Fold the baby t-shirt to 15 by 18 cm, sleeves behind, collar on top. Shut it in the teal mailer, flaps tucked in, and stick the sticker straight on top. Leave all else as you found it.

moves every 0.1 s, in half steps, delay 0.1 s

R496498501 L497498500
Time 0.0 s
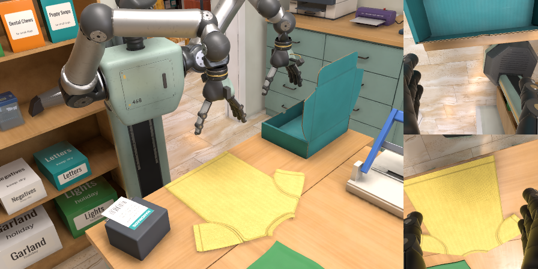C531 R504633484499600500587500550126t500425645i523574647m500574647r477574647e426554491 L565639558500600500413500450126t500576645i523426647m500426647r477426647e536557628

R497496502 L497494500
R498488501e504490502 L497486502e502490499
R497476500e503478500 L497476502e502478499
R496466501e503468498 L497466502e503466498
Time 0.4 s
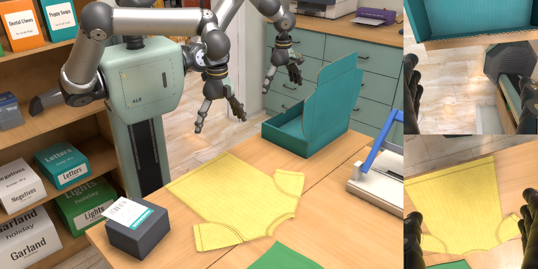C531 R504631484499600500587500550126t500425645i523574647m500574647r477574647e427553492 L565637558500600500413500450126t500576645i523426647m500426647r477426647e536556628

R496458501e503462500 L496458501e502460496
R497448500e505458506 L497448500e499456496
R498446501e504458509 L497446500e496454495
R497454502e504460505 L498452501e499456496
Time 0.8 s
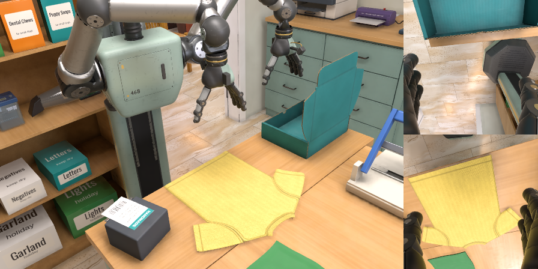C531 R504621484499600500587500550126t500425645i523574647m500574647r477574647e426544492 L565627558500600500413500450126t500576645i523426647m500426647r477426647e535547628

R496460501e503462500 L497458502e503460498
R497460500e503462500 L496460501e503460498
R497458500e504460502 L497458500e502458496
R497460502e503462500 L498460501e503460498
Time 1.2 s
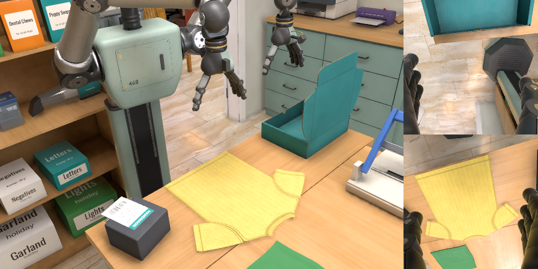C531 R504612484499600500587500550126t500425645i523574647m500574647r477574647e426535492 L565618558500600500413500450126t500576645i523426647m500426647r477426647e535538628

R497460502e503462500 L497460502e503462498
R496458501e504462502 L496456501e502460499
R496458501e503462500 L496458501e503460498
R496460501e504462499 L497460500e503460498
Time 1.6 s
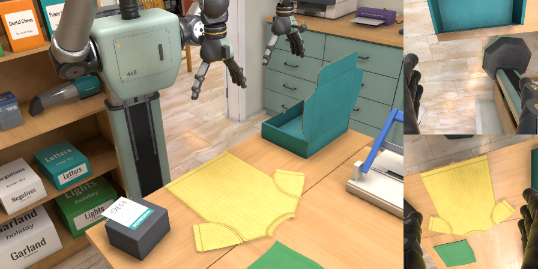C531 R504603484499600500587500550126t500425645i523574647m500574647r477574647e426526492 L565609558500600500413500450126t500576645i523426647m500426647r477426647e535529628

R496458501e504460502 L497456500e502458496
R498458501e504460502 L498456501e502458496
R497458502e506460501 L497458502e503460498
R496458501e503462500 L496458501e503460498
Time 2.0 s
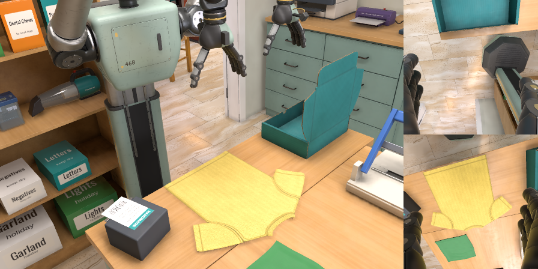C531 R504594484499600500587500550126t500425645i523574647m500574647r477574647e426517492 L565600558500600500413500450126t500576645i523426647m500426647r477426647e535520628

R496456501e504462502 L496456501e500460497
R496458501e504462502 L496458501e500460497
R497466502e503464498 L497466502e506462498
R496478501e505470494 L498476501e509470498
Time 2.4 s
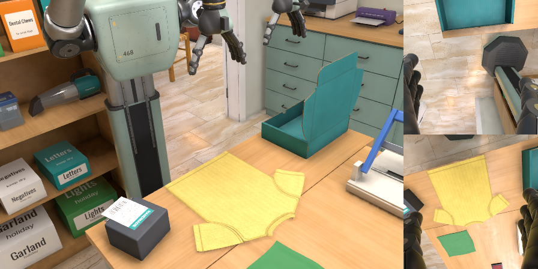C531 R504585484499600500587500550126t500425645i523574647m500574647r477574647e426508492 L565591558500600500413500450126t500576645i523426647m500426647r477426647e535511628

R497488500e505486496 L497486500e508484497
hold
hold
hold
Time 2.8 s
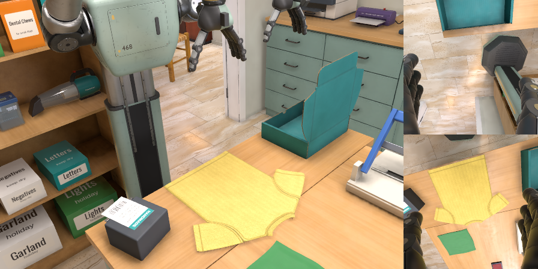C531 R504583484499600500587500550126t500425645i523574647m500574647r477574647e427504491 L565589558500600500413500450126t500576645i523426647m500426647r477426647e536507628

hold
hold
B504497506
B512489521
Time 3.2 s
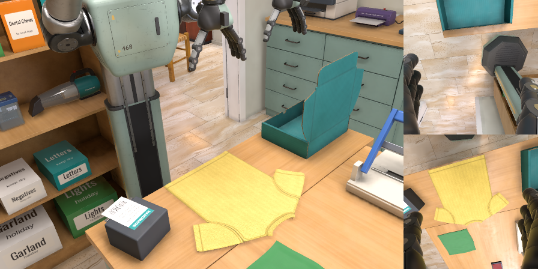C531 R504583484499600500587500550126t500425645i523574647m500574647r477574647e426504491 L565589558500600500414500450126t500576645i523426647m500426647r477426647e536507628

B523481539
B530475549
R496500491 L496498491 B531475549
B525479540
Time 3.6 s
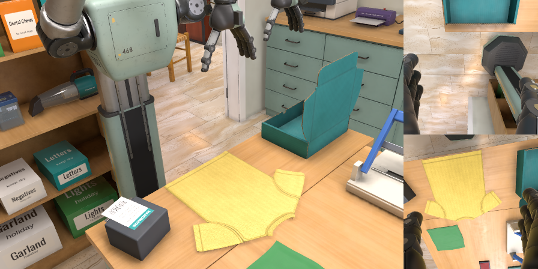C531 R512583481499600500580500560126t500425645i523574647m500574647r477574647e433504480 L564589562500600500420500440126t500576645i523426647m500426647r477426647e529507627

B515488525
hold
hold
hold
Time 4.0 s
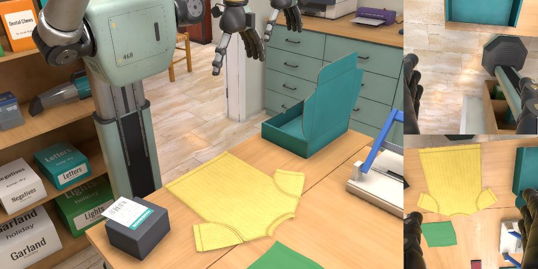C531 R517583479499600501576500565126t500425645i523574647m500574647r477574647e440504472 L564589562500600500424500435126t500576645i523426647m500426647r477426647e522507627

hold
hold
hold
hold
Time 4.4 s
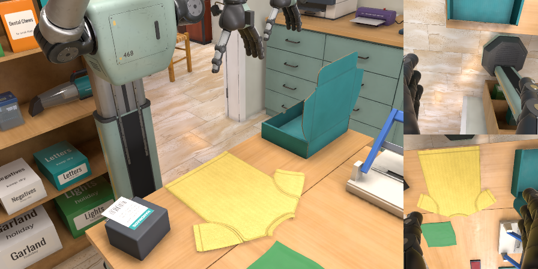C531 R517583480499600500576500565126t500425645i523574647m500574647r477574647e440504473 L564589564500600500424500435126t500576645i523426647m500426647r477426647e523507627

hold
hold
hold
R492502489t500502500i500499500m500499500r500499500
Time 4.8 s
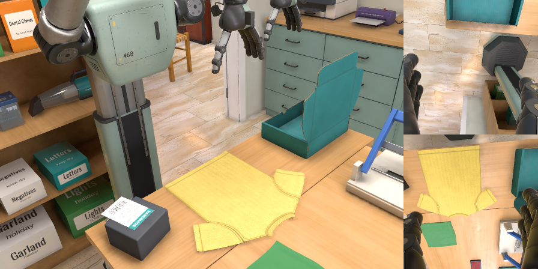C531 R517583480499600500576500565126t500425645i523574647m500574647r477574647e440504473 L564589564500600500424500435126t500576645i523426647m500426647r477426647e523507627

R486506475t500506502i500497501m500497501r500497501
R482508469t500501500i500499500m500499500r500499500
R480510467t500507502i500496501m500496501r500496501
R479510466t500499499i500500499m500500499r500500499
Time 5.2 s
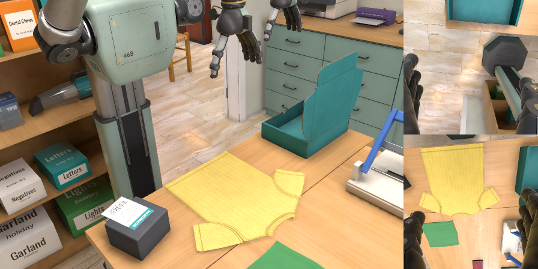C531 R515585475499600500576500565126t500428646i523572647m500572647r477572647e438504470 L564589563500600500424500435126t500576645i523426647m500426647r477426647e523507627

R476512465t500502499i500497499m500497499r500497499
R476514461t500502500i500499500m500499500r500499500
R475516456t500514503i500493502m500493502r500493502
R474520452t500500499i500498500m500498500r500498500
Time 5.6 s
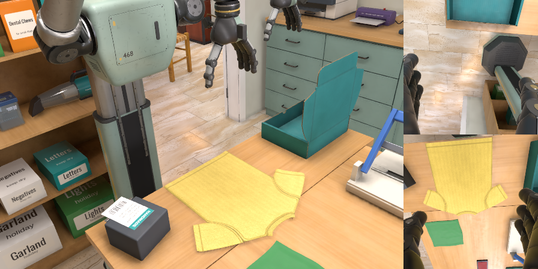C531 R511588466499600500576500565120t500431646i523569647m500569647r477569647e434505463 L564589564500600500424500435126t500576645i523426647m500426647r477426647e523507627

R473522450t500501498i500497499m500497499r500497499
R471526452i500498499m500498499r500498499
R473528450t500501499i500497499m500497499r500497499e481508474
R472530449t500503500i500496500m500496500r500496500
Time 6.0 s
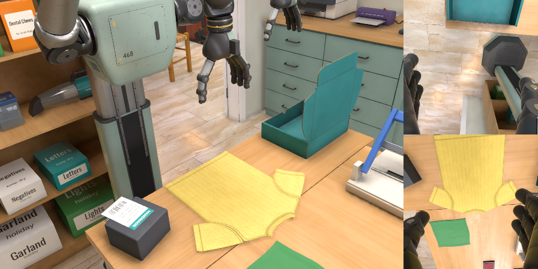C531 R505594455499600501576500565112t500434645i523564647m500564647r477564647e430508456 L564589563500600500424500435126t500576645i523426647m500426647r477426647e523507627

R473530448499500498500t500504500i500496500m500496500r500496500
R473536448i500495500m500495500r500495500
R475538449t500504500i500495500m500495500r500495500
R474540452t500507500i500495500m500495500r500495500
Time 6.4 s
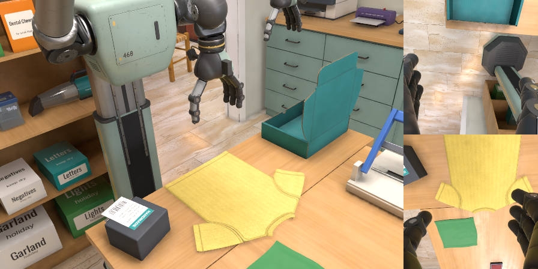C531 R500601444500600500576500565103t500438645i523559647m500559647r477559647e425510450 L564589563500600500424500435126t500576645i523426647m500426647r477426647e523507627

R475542454t500509500i500495500m500495500r500495500
R479544456t500509500i500495500m500495500r500495500
R482544459t500508500i500495500m500495500r500495500
R481546462t500507500i500495500m500495500r500495500
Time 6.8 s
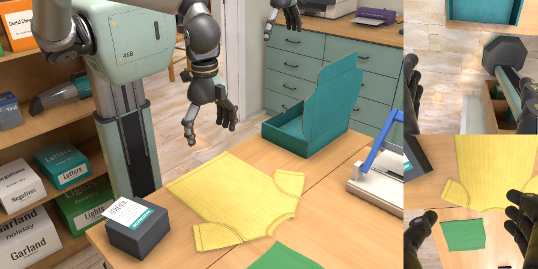C531 R496611434500600500576500565089t500447645i523553647m500553647r477553647e423516443 L564589563500600500424500435126t500576645i523426647m500426647r477426647e523507627

R482548463t500507500i500495500m500495500r500495500e497540470
R486548465t500506500i500495500m500495500r500495500
R486548468t500506500i500494500m500494500r500494500
R488550471t500506500i500495500m500495500r500495500e500538477
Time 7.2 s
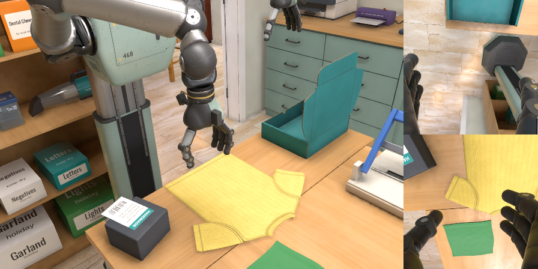C531 R493623425500600500576500565074t500454645i523546647m500546647r477546647e422525436 L564589563500600500424500435126t500576645i523426647m500426647r477426647e523507627

R488552474t500506500i500494500m500494500r500494500e501546474
R489554476t500506499i500495500m500495500r500495500e503544478
R489554476t500503499i500495500m500495500r500495500e503544480
R492552479t500504500i500495500m500495500r500495500e505542484
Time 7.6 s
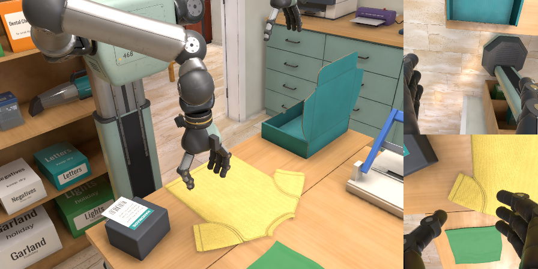C531 R491634420500600500576500565063t500460645i523541647m500541647r477541647e422532432 L564589563500600500424500435126t500576645i523426647m500426647r477426647e523507627

R492552483t500505500i500495500m500495500r500495500e505544484
R494548485i500495500m500495500r500495500
R494548485t500505500i500495500m500495500r500495500
R495544486t500505500i500495500m500495500r500495500
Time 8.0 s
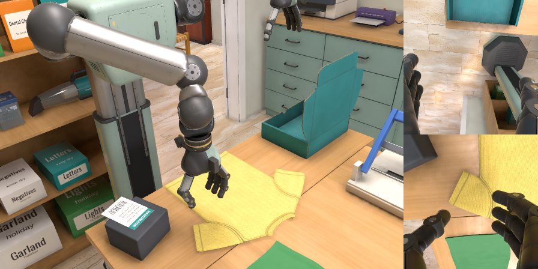C531 R490646416500600500576500565053t500464645i523535647m500535647r477535647e422541429 L564589563500600500424500435126t500576645i523426647m500426647r477426647e523507627

R496540491t500505500i500495500m500495500r500495500
R494536492t500505500i500495500m500495500r500495500e505534494
R497532492t500505500i500495500m500495500r500495500
R496528495t500505499i500497500m500497500r500497500
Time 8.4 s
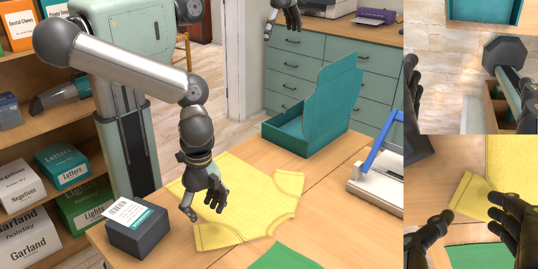C531 R490655414500600500576500565043t500469645i523530647m500530647r477530647e424547427 L564589563500600500424500435126t500576645i523426647m500426647r477426647e523507627

R498522497t500515496i500492498m500492498r500492498
R496514498t500501500i500499500m500499500r500499500
hold
Ri500502501m500502501r500502501
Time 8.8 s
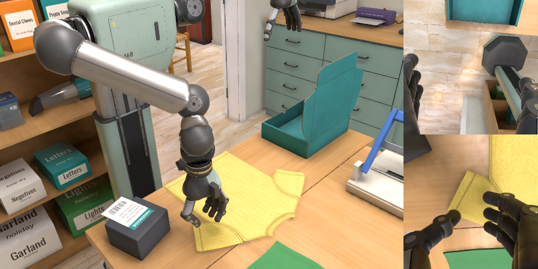C531 R490659413500600500576500565030t500477644i523525646m500525646r477525646e424551427 L564589563500600500424500435126t500576645i523426647m500426647r477426647e522507627

hold
hold
R498498501
hold
R496496501
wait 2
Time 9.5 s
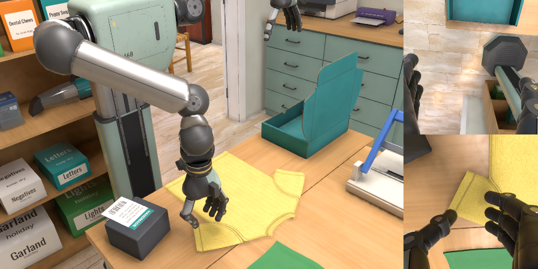C531 R489659413500600500576500565036t500473645i523526647m500526647r477526647e424551427 L564589563500600500424500435126t500576645i523426647m500426647r477426647e522507627

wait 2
L497500500500498500500
L497504502498494501500
L498508504497490502500
L498510504495484504500
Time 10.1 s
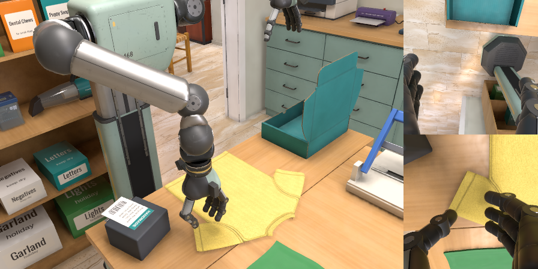C531 R489659413500600500576500565036t500473645i523526647m500526647r477526647e424551427 L564589563500600499425499433126t500576645i523426647m500426647r477426647e523508628

L496514505495480504500
L496518505495476506500
L495522504493472508500
L495528504493470510500
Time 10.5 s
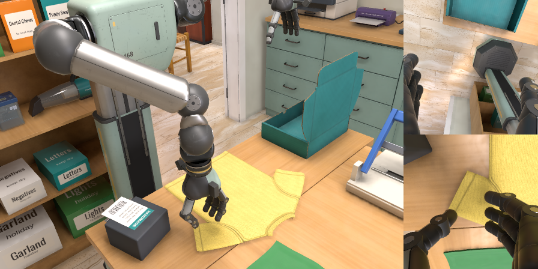C531 R489659413500600500576500565036t500473645i523526647m500526647r477526647e424551427 L564593564496600495436494423126t500576645i523426647m500426647r477426647e525512631

L494532502494466512500
L493534498492462513500
L491538492494460515500e531556522
L489542488493458518500e536564518
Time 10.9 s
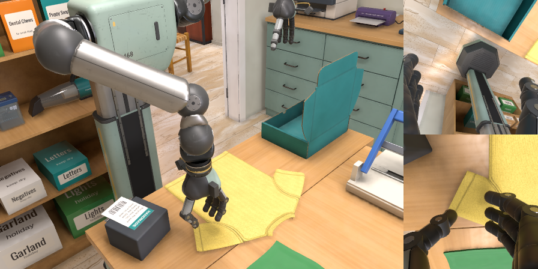C531 R489659413500600500576500565036t500473645i523526647m500526647r477526647e424551427 L563600564489599488459484410126t500576645i523426647m500426647r477426647e529521636

L487546482494456522500e534564515
L484548475494454525500e534570509
L480550467495454526500e536578505
L478550457496454528500e539582499
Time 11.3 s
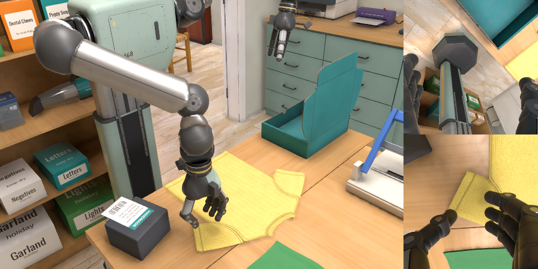C531 R489659413500600500576500565036t500473645i523526647m500526647r477526647e424551427 L561610560479595477494476403126t500576645i523426647m500426647r477426647e536535640

L476548448498454531500e542584489
L473546438498456534500e543592481
L469542428501458534500e543590471
L465540419505460536500e546586461
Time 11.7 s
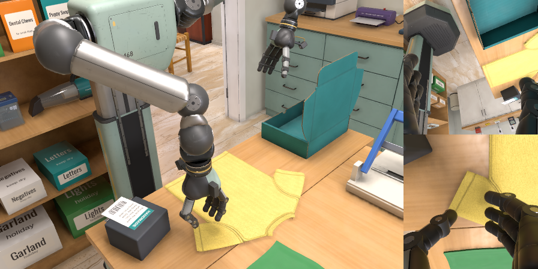C531 R489659413500600500576500565036t500473645i523526647m500526647r477526647e424551427 L556622548466588466534477409126t500576645i523426647m500426647r477426647e544554639

L458536414507464540500e545588449
L451532407510466540500e543586438
L445526403513468538500e542572429
L439522401518472537500e538566417
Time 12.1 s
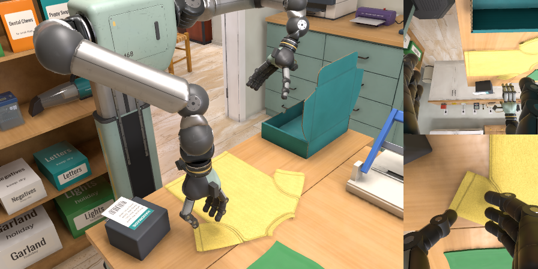C531 R489659413500600500576500565036t500473645i523526647m500526647r477526647e424551427 L547630529452577459562497422126t500576645i523426647m500426647r477426647e553572628

L429518398522474536500e537562402
L423514400527478532500e531550397
L415510403530480530500e526540391
L411506407532482526500e519530388
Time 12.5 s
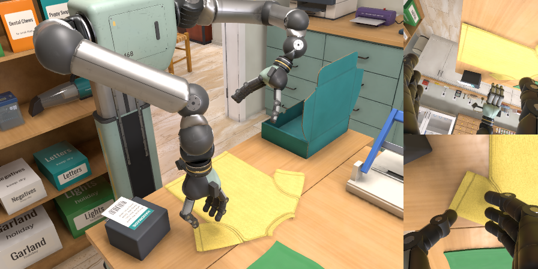C531 R489659413500600500576500565036t500473645i523526647m500526647r477526647e424551427 L533635506440569461573528437126t500576645i523426647m500426647r477426647e561585608

L408504414536482521500e514516385
L403502420538484517500e508508380
L402502429538486511500e501496377
L403504437539486506500e494488378
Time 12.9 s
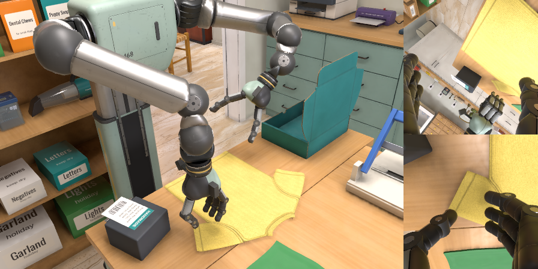C531 R489659413500600500576500565036t500473645i523526647m500526647r477526647e424551427 L513636487432567471572555458126t500576645i523426647m500426647r477426647e564589583

L407504445538484501500e487478382
L408506454538484497500e479472386
L413508460538484491500e471466387
L420512467536482488500e466460391
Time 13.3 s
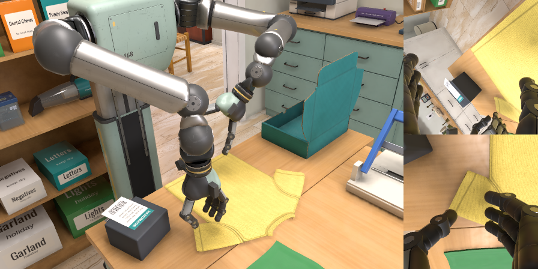C531 R489659413500600500576500565036t500473645i523526647m500526647r477526647e424550427 L492638474433573484574565484126t500576645i523426647m500426647r477426647e562585557

L428514474532480483500e461456401
L436516481530480480500e456454411
L445518483528478477500e451452414
L455520486524478475500e447448425
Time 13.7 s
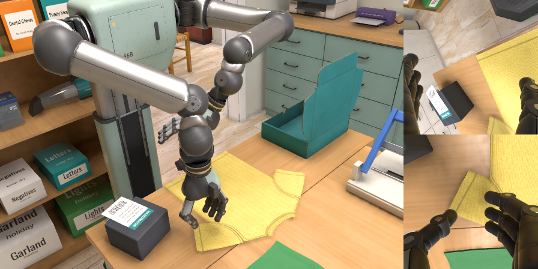C531 R489659413500600500576500565036t500473645i523526647m500526647r477526647e424551427 L476641468444583496582556512126t500576645i523426647m500426647r477426647e553575535

L463520490519478476500e448452434
L471520492515478474500e444454442
L480522493512478473500e443458447
L485520494510478473500e443460453
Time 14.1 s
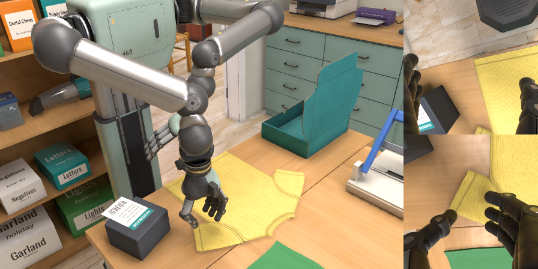C531 R489659412500600500576500565036t500473645i523526647m500526647r477526647e424550427 L468646464461592502587536533126t500576645i523426647m500426647r477426647e542564520

L491514492506478475500e446460461
L495516494505478476500e450464467
L498514494503480478500e450470470
L501512494500484480500e454474475
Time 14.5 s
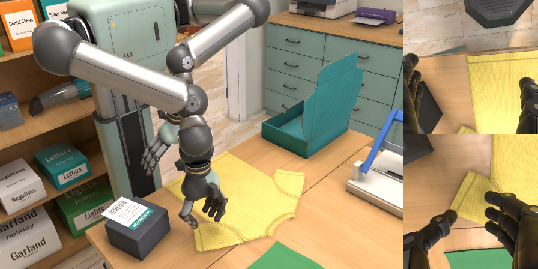C531 R489659412500600500576500565036t500473645i523526647m500526647r477526647e424551427 L466651462479598503585517550126t500576645i523426647m500426647r477426647e530556511

L505510494498486481500e460478480
L506506495498486484500e465484484
L505504496498488487500e470486487
L506504498499490488500
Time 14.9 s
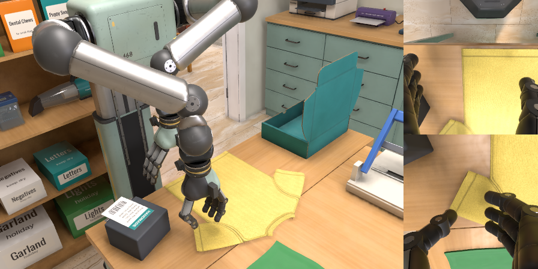C531 R489659412500600500576500565036t500473645i523526647m500526647r477526647e424551427 L467653460493600502580505560126t500576645i523426647m500426647r477426647e521551507

L504502499498492491500e482492493
L503500500498496494500
L501500502498498497500
hold
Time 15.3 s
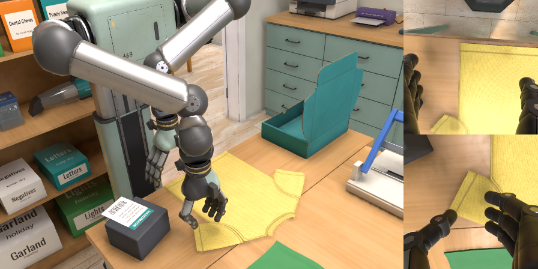C531 R489659412500600500576500565036t500473645i523526647m500526647r477526647e424551427 L468654459499600500577500564126t500576645i523426647m500426647r477426647e516548505

L500498503500500500500
L500498503
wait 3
L501498504
hold
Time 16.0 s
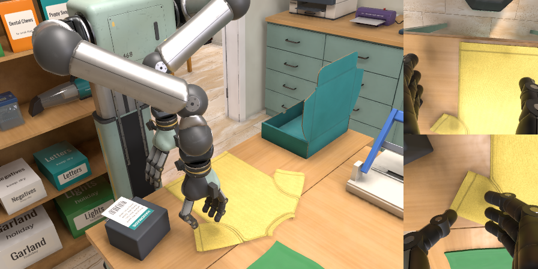C531 R489659412500600500576500565036t500473645i523526647m500526647r477526647e424551427 L468654459500600500576500565126t500576645i523426647m500426647r477426647e516548505

L501496504
hold
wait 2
R501500502
R503504500
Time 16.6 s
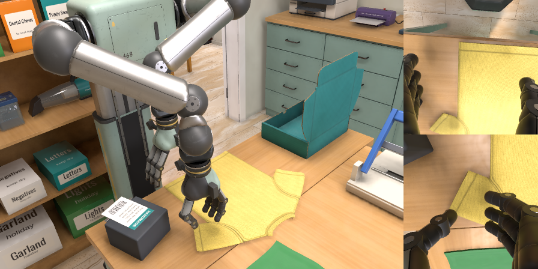C531 R489659412500600500576500565036t500473645i523526647m500526647r477526647e424551427 L468654459500600500576500565126t500576645i523426647m500426647r477426647e516548505

R503508500500500497500
R503508500
R502508499e503520498
R503506500502500499500e506524498
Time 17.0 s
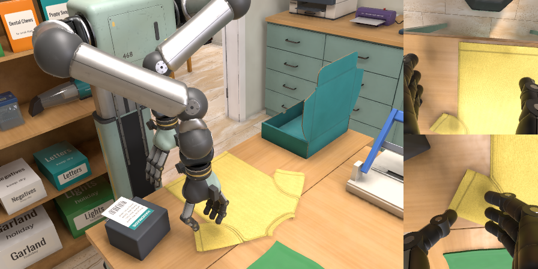C531 R490661412501600501576499565036t500473645i523526647m500526647r477526647e424552426 L468654459500600500576500565126t500576645i523426647m500426647r477426647e516548505

R503506500e503522498
R503508500e504516499
R502508499e506510501
R503508500500500497500
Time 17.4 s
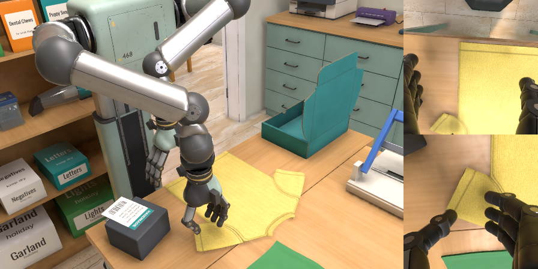C531 R490663411502600502576498565036t500473645i523526647m500526647r477526647e424556426 L468654459500600500576500565126t500576645i523426647m500426647r477426647e516548505

R502508503
R500506503
R501506502
R501508502502500499500
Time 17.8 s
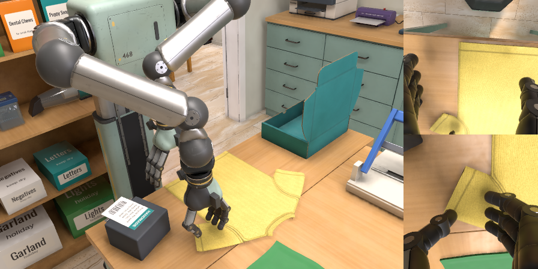C531 R491665411503600502576496565036t500473645i523526647m500526647r477526647e424558425 L468654459500600500576500565126t500576645i523426647m500426647r477426647e516548505

R500508503
R498508504
R500508503
R500508503
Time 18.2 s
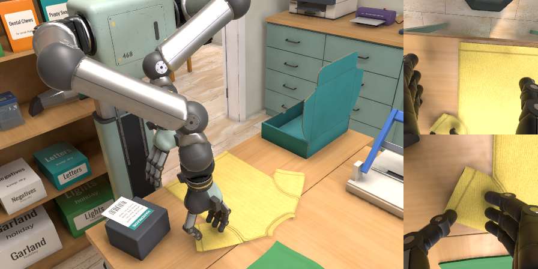C531 R491667411504600503576495565036t500473645i523526647m500526647r477526647e424559425 L468654459500600500576500565126t500576645i523426647m500426647r477426647e516548505

R500508503
R500508503
R500506503
R501508504
